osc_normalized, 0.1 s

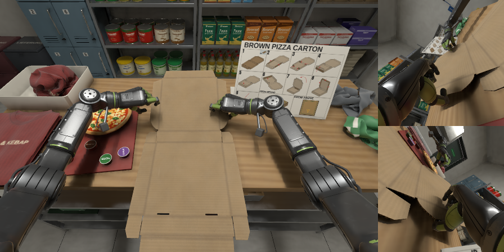R 635 -124 48, 45 40 -80, 7 88 48, 25, tips 18 19 106, 16 75 107, 6 44 74, -10 40 66, -21 39 60. L 630 151 86, 44 -45 -78, -4 86 -51, 26, tips 17 -18 106, 17 -75 107, 6 -44 74, -10 -40 66, -22 -39 60. Base. Head 0 49. Camera 103 0 577, 66 0 -75, 0 -100 0

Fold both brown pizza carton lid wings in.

[0.000, 0.000, 0.000, 0.000, 0.000, 0.000, 0.48, 0.000, 0.000, 0.000, 0.000, 0.000, 0.000, 0.000, 0.000, 0.000, 0.000, 0.000, 0.000, 0.000, 0.000, 0.000, 0.007, 0.004, -0.073, -0.013, -0.007, -0.007, 0.46, 0.000, 0.000, 0.000, 0.000, 0.000, 0.000, 0.000, 0.000, 0.000, 0.000, 0.000, 0.000, 0.000, 0.000, 0.000, 0.000, 0.000, 0.000, 0.000, 0.000]
